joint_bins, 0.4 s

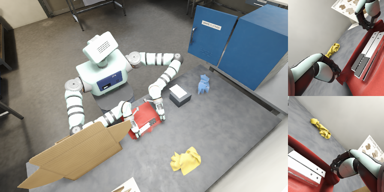R joints 88 38 -75 116 74 -124 144, 527 -30 44, 25 -3 -97, 96 -14 25, 0, tips 14 39 102, 21 46 104, 5 45 103. L joints 83 74 -78 131 52 -74 104, 519 161 46, 24 -5 -97, -95 20 -25, 0, tips 10 -40 101, 17 -45 104, 3 -46 104. Torso joints 175. Base. Camera 884 -138 925, -54 28 -79, 54 84 -7

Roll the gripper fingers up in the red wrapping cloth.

128 128 125 133 125 122 134 0 128 128 128 128 128 128 128 128 128 125 129 129 134 121 122 137 0 128 128 128 128 128 128 128 128 128 128 128 128 128
